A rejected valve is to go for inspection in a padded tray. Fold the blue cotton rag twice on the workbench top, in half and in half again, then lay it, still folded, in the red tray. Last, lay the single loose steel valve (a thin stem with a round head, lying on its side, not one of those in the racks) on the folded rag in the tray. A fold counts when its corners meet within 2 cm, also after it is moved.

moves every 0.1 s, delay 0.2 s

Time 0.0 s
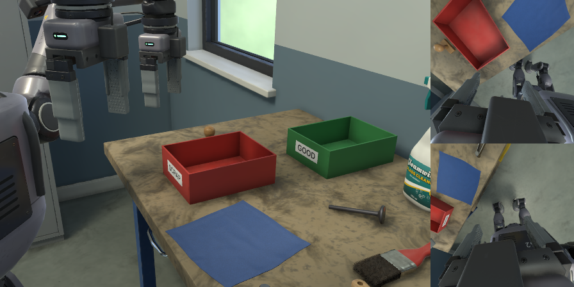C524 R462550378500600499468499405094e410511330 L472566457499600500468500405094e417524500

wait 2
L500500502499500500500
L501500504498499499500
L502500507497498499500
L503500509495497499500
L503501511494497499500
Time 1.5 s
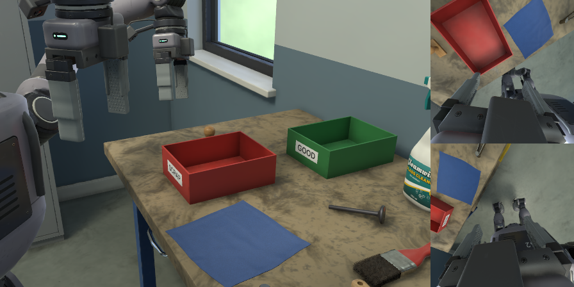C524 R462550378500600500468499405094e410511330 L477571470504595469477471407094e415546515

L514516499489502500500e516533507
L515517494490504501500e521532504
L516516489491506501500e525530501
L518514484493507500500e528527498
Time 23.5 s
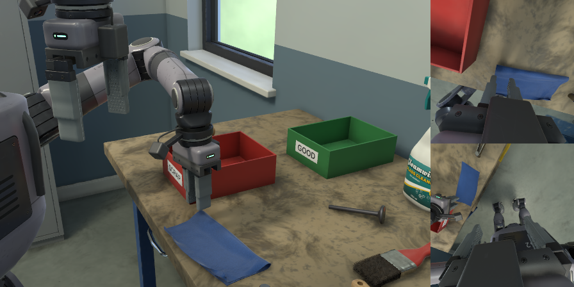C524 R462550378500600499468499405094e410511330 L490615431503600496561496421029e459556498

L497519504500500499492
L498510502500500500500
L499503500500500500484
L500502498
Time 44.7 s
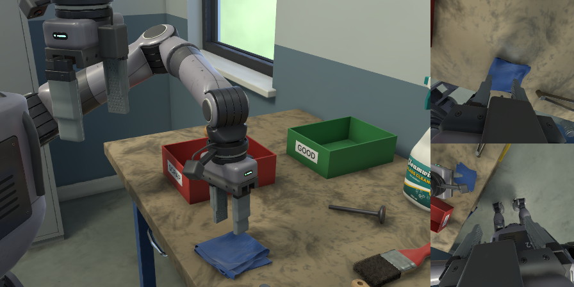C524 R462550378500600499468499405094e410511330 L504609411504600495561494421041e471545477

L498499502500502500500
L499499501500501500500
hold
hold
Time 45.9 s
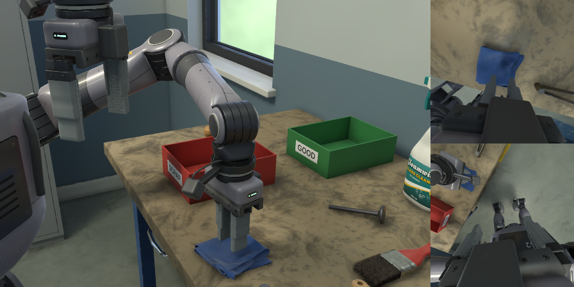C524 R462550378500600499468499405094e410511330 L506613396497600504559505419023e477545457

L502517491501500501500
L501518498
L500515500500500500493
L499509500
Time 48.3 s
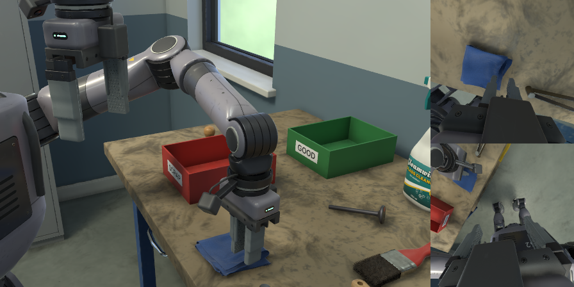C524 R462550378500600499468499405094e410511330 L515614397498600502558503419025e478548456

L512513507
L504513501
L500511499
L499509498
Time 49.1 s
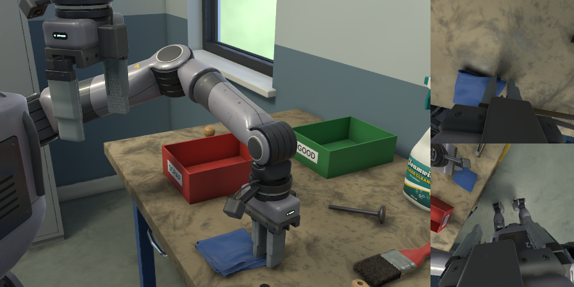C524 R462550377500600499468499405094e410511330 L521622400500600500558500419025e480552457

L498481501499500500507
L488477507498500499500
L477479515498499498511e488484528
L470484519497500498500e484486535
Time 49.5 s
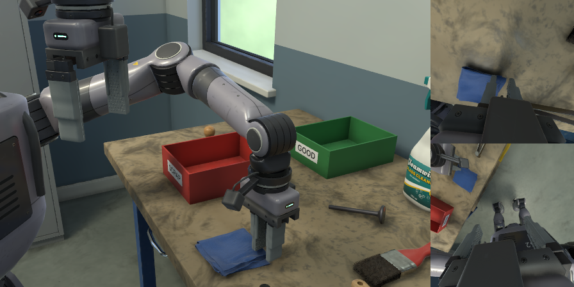C524 R462550377500600500468499405094e410511330 L519615402501600499558499419032e478549461

L469488519497500499500e484492535
L476492516498500499500e487496527
L484495511499500499503
L490498506
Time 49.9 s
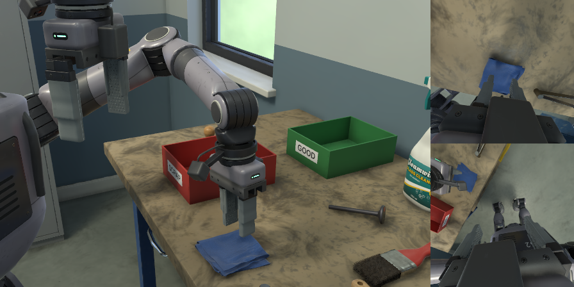C524 R462550378500600499468499405094e410511330 L506610410504600495558494419037e471545475

L495499503
L498499501
hold
L499500500499500500500
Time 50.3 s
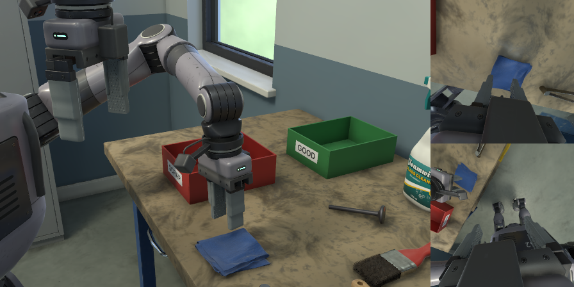C524 R462550378500600499468499405094e410511330 L503609411504600495558493419040e470545478

hold
hold
hold
L493504491501503502503
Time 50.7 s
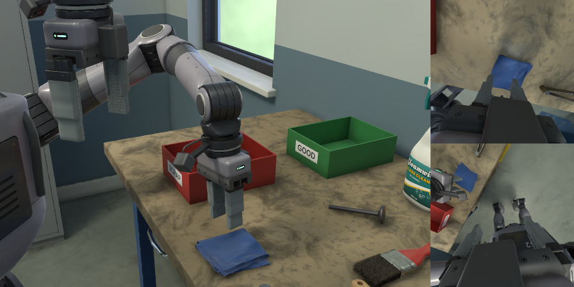C524 R462550378500600499468499405094e410511330 L503609411504600494558493419040e470545479

L485508481502506503506
L480512473502509503500
L478514471502510504500
L483518478501507503500e509501478
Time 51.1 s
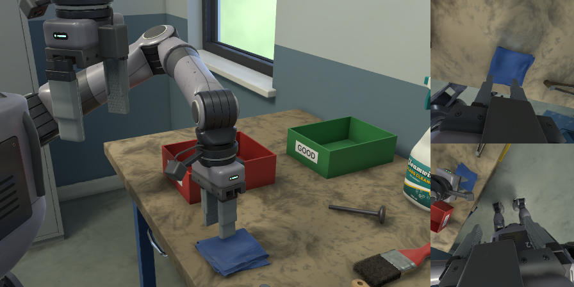C524 R462550377500600499468499405094e410511330 L498612404501600496551496414046e473545473

L490521487500504502500
L496520495500502501500
L499516499500501500504
L500509500500500500500
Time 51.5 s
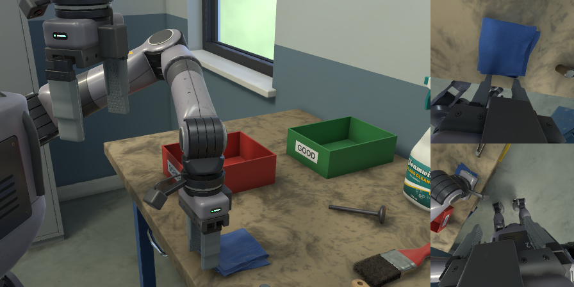C524 R462550378500600499468499405094e410511330 L492620398497600498545500411046e476547466

L499503500500500500503
L500503501
L499503503500500501503
hold
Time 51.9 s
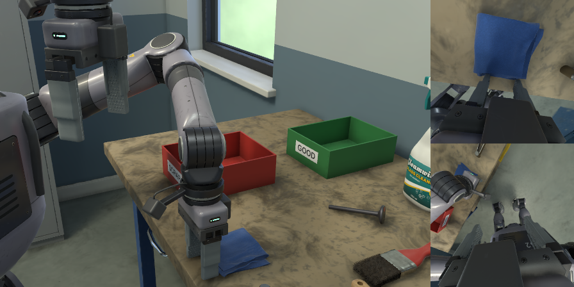C524 R462550377500600499468499405094e410511330 L492622397497600498544499410053e476547465

L499503503
L499503503
L499502503
L499494502499499500500
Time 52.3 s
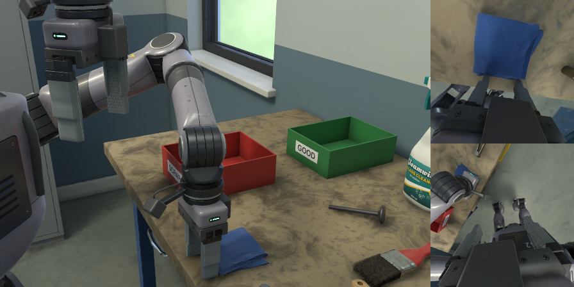C524 R462550377500600499468499405094e410511330 L492622398497600498544500410056e476547466

L500485503499499500493
L507479509499501499500
L514478517499501498488
L517482522498502497500e490496521
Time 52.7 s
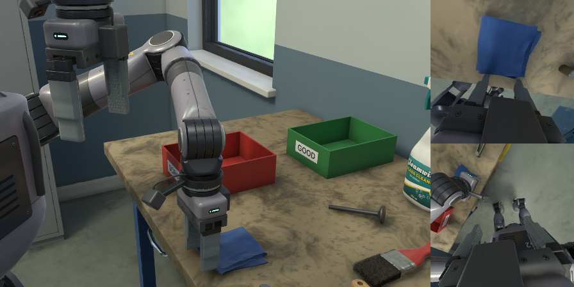C524 R462550377500600499468499405094e410511330 L493616400498600497544499410056e475546469

L519486524498502497493
L515491520499501497500
L510494513499501498500
L505497507
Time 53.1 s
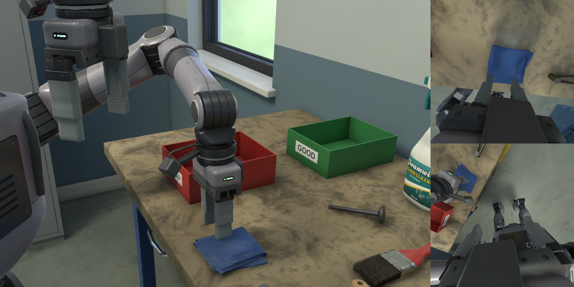C524 R462550378500600499468499405094e410511330 L501610410502600494542494409041e471546478

L503498503
L502499501
L501499501
hold
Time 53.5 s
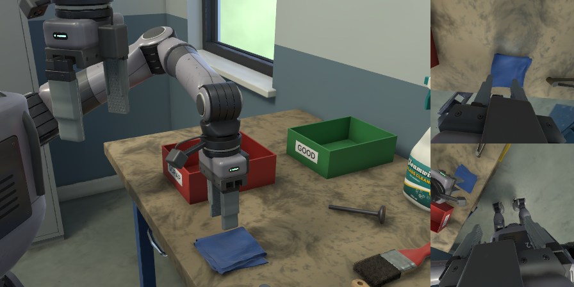C524 R462550378500600499468499405094e410511330 L502609412502600494541493409041e470546480

hold
hold
L498509506500501500500
L496518511
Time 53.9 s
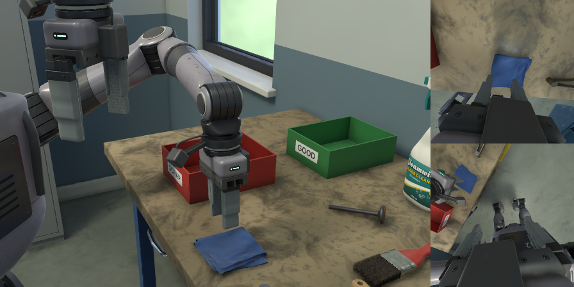C524 R462550378500600499468499405094e410511330 L502609412502600494541493409041e470546480

L496523510501501500500
L497524507
L499522504e501506501
L500518501500500500488e502503498
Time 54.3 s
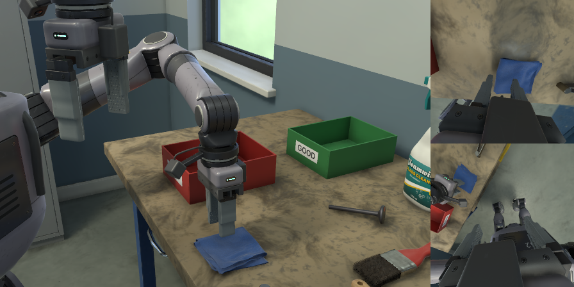C524 R462550377500600499468499405094e410511330 L501618416502600495540494409041e470550483

L500509499
L499503499500500500477
L500503497
L501503496500500501482
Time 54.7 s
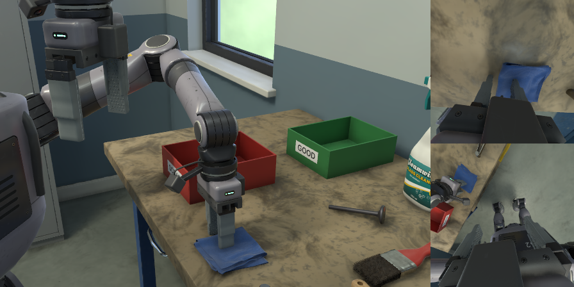C524 R461550378500600499468499405094e410511330 L501622416503600494540494409028e470551483

L501503495
L502503495500500500495
L502503494500500500495
L502504495
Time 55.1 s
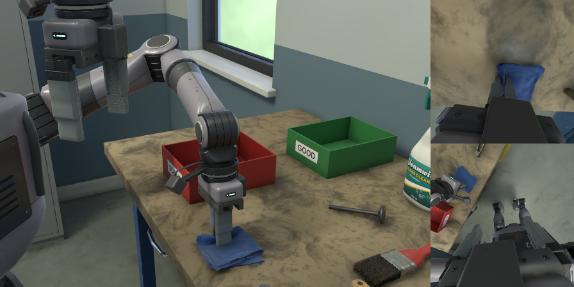C524 R461550378500600499468499405094e410511330 L501622414503600494540493409006e471551481

L502504496
L501504497
L500504498500500500490
hold
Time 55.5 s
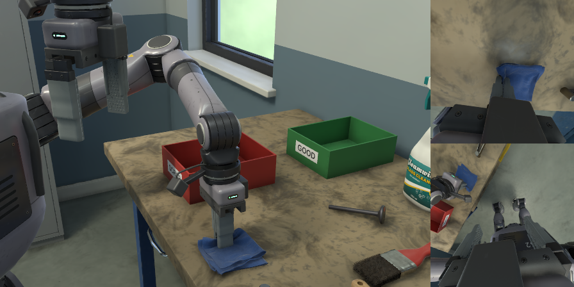C524 R461550378500600499468499405094e410511330 L502622412503600494540493409005e472551479

L500504500
hold
L500502500501500501500
L500492499502500502500
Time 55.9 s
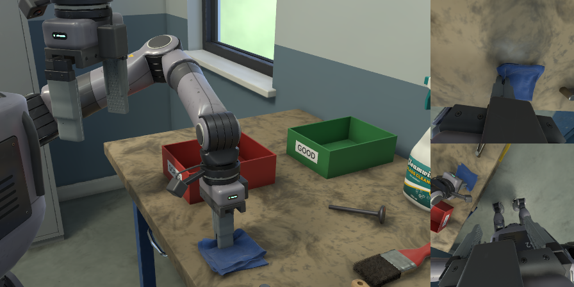C524 R461550378500600499468499405094e410511330 L502622412503600494540493409005e472550479

L501479497502500502500
L502468497503500501500
L502461500503500501500e496483493
L500458507503500501500e492482500
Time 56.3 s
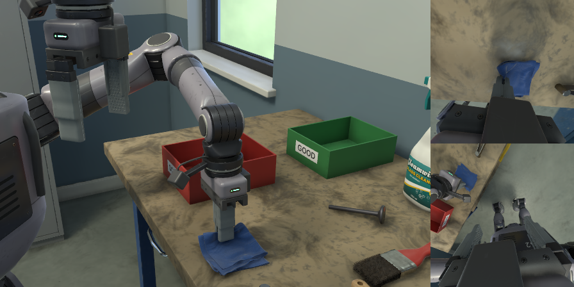C524 R462550378500600499468499405094e410511330 L503611411501600498540498408004e472547477

L499456514e489485507
L499455521e487489513
L499456526e485491516
L500462533500499501500
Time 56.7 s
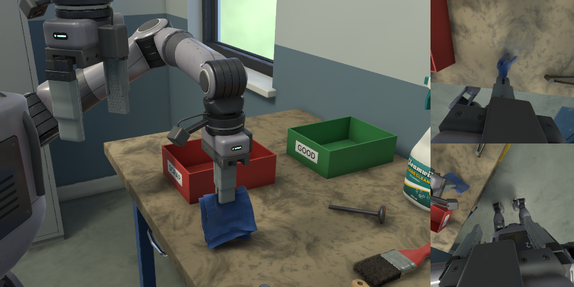C524 R462550378500600499468499405094e410511330 L502594417501600500540499408004e467541480

L500470540
L501480546
L502489549501499500500
L503497551501498500500e483514526
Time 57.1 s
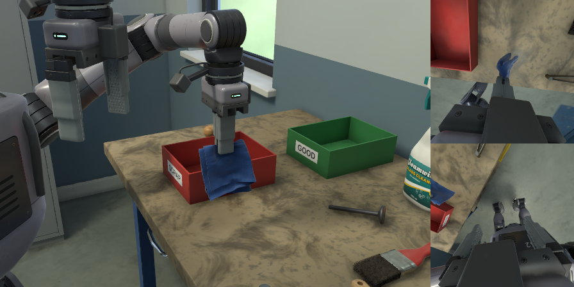C524 R462550378500600500468499405094e410511330 L502581434500600499540499408004e460542490

L504503551e483516525
L504505551501499500500e485518522
L503505549501499500500e486517519
L502503537501499500500
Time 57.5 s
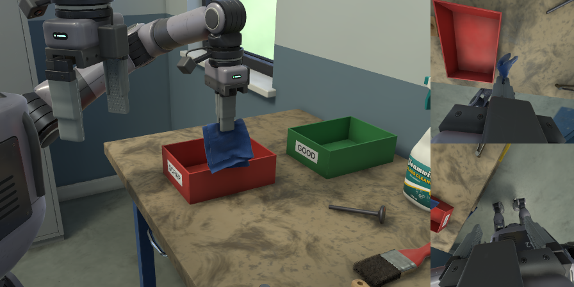C524 R462550378500600499468499405094e410511330 L504581459500600499542499409004e452549502

L502502524501499500500
L502501513
L501500506
hold
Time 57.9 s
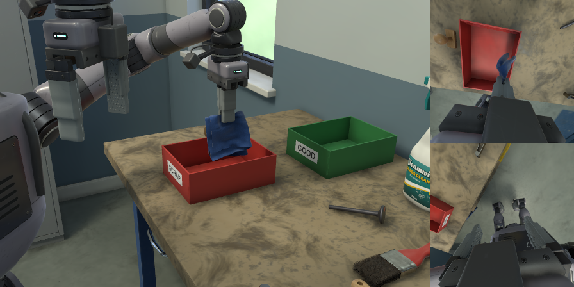C524 R462550378500600499468499405094e410511330 L505582469500600500543500410004e449553506

L500500501
hold
hold
hold
hold
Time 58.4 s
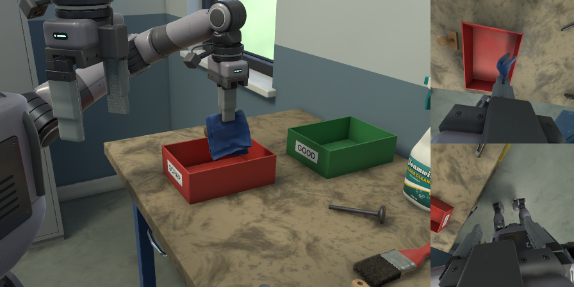C524 R462550378500600499468499405094e410511330 L505582469500600500543500410004e449554506

L500502500
L500511500
L500522500
L500531500
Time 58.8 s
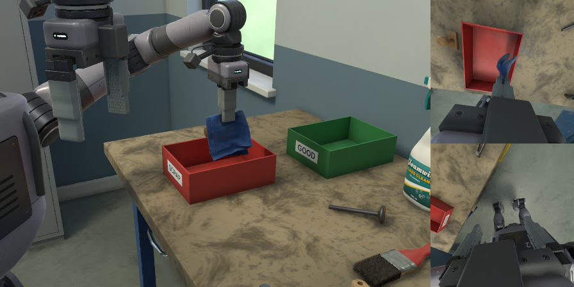C524 R462550377500600499468499405094e410511330 L505585469500600500543500410004e449555506

L500536501
L497534505
L495529510
L493525515
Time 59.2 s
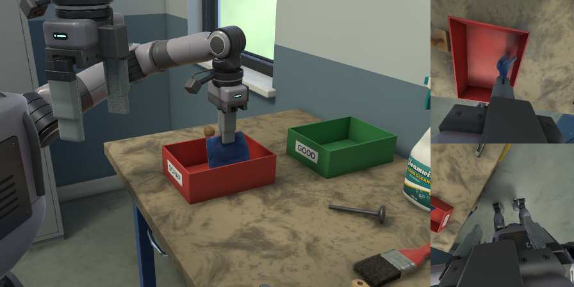C524 R462550377500600499468499405094e410511330 L504600471500600500543500410004e447561509

L492521517
L491520517
L492521517
L493520515
